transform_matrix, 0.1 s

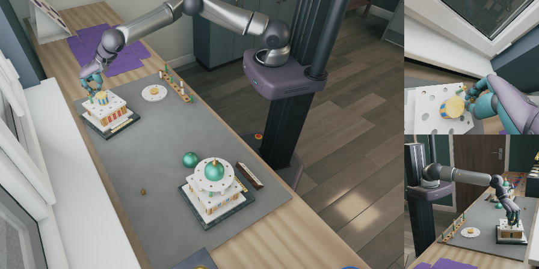R 781 -57 129, 2 -6 -100, 98 -18 3, 2, tips 16 37 124, 24 53 125, 7 55 125, -10 41 59, -22 41 54. Base. Camera 603 901 798, -18 -66 -73, -96 27 -1
matrix: 0.183 0.983 0.020 0.781 0.982 -0.182 -0.058 -0.057 -0.053 0.030 -0.998 0.129; gripper: 0.002; thumb: 0.016 0.037 0.124; index: 0.024 0.053 0.125; middle: 0.007 0.055 0.125; ring: -0.010 0.041 0.059; little: -0.022 0.041 0.054
base: 0.000 0.000 0.000

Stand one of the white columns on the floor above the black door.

matrix: 0.175 0.984 0.020 0.781 0.983 -0.173 -0.058 -0.057 -0.054 0.029 -0.998 0.129; gripper: 0.000; thumb: 0.016 0.038 0.124; index: 0.024 0.052 0.125; middle: 0.007 0.054 0.125; ring: -0.010 0.042 0.059; little: -0.021 0.041 0.055
